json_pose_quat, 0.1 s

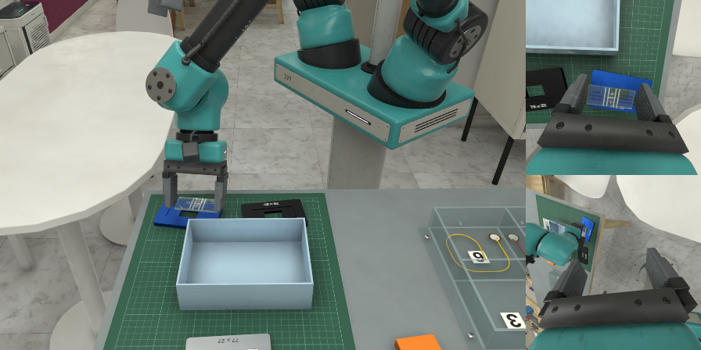R 551 -35 291, 40 28 -88, -9 -94 -34, 94. L 651 240 45, 29 34 -89, 75 -67 -1, 74. Camera 889 800 527, -45 -67 -58, -83 56 0
{"right": {"position": [0.551, -0.035, 0.291], "rotation": [0.159, -0.965, 0.081, -0.192], "gripper": 0.094}, "left": {"position": [0.651, 0.240, 0.045], "rotation": [0.099, -0.888, -0.397, -0.208], "gripper": 0.074}}

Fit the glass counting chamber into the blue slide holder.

{"left": {"position": [0.664, 0.232, 0.038], "rotation": [0.093, -0.894, -0.386, -0.209], "gripper": 0.069}}
